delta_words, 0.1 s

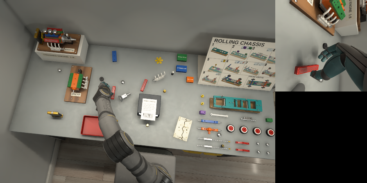R -157 1113 372, 43 89 13, -60 18 78, 39, tips 13 14 104, 17 65 105, 4 65 105. Base. Camera 1153, 0 95 31, 100 0 0

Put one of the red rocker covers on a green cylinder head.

R right 4 up 2 tipnear 4 ccw 11 tipleft 5 open 1t500499500i500501500m500500500 B500500500
